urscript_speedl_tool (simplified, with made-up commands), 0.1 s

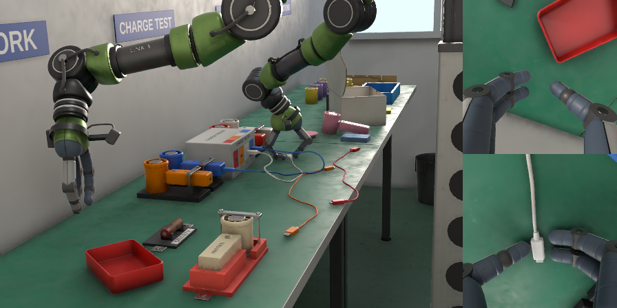R 145 463 1760, 5 100 0, -100 5 -7, 21, tips 0 -20 129, 12 18 130, -12 19 130. L -291 346 1086, 1 100 0, -1 0 -100, 24, tips 0 21 146, 12 -20 146, -12 -21 147. Base. Camera 1263, -1 24 97, 100 5 0

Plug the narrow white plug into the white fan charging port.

right: speedl(in_tool([0.001, 0.000, 0.005, 0.00, 0.00, 0.00]), a=5)
right: rq_move(230)
right: set_thumb([0.000, 0.000, 0.000])
right: set_index([0.000, 0.000, 0.000])
right: set_middle([0.000, 0.000, 0.000])
left: speedl(in_tool([0.000, 0.000, 0.000, 0.00, 0.00, 0.00]), a=5)
left: rq_move(205)
left: set_thumb([0.000, 0.000, 0.000])
left: set_index([0.000, 0.000, 0.000])
left: set_middle([0.000, 0.000, 0.000])
set_base([0.000, 0.000, 0.00])
